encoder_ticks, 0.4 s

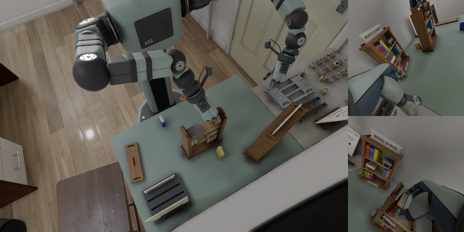R joints 112 13 73 109 60 23 11, 491 49 229, 0 31 -95, 100 1 0, 24, tips 13 13 105, 12 62 105, 5 38 52, -9 36 47. L joints 115 81 49 96 40 -28 -96, 439 362 141, -17 -25 -95, -82 58 -1, 38, tips 13 -5 105, 13 -73 105, 5 -37 62, -8 -34 55. Torso joints 765. Base. Camera 747 -186 891, -44 14 -89, 46 88 -9
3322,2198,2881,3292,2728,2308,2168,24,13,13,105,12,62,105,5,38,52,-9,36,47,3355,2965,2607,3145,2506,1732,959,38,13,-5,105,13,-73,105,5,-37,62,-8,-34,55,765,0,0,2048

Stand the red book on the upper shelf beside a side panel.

3315,2191,2874,3280,2723,2310,2161,9,13,27,103,14,48,102,5,38,52,-9,36,47,3355,2965,2608,3145,2506,1732,959,38,13,-5,105,13,-74,105,5,-37,62,-8,-34,55,765,0,0,2048
